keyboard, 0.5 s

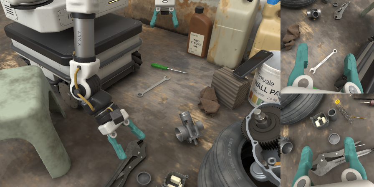R -26 480 397, 59 72 -38, -62 10 -78, 62. L 87 321 835, -6 67 -74, -99 2 11, 72. Camera 600, 0 61 79, 100 1 0

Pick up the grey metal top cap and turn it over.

R> d20 f59 s20 k3 j3
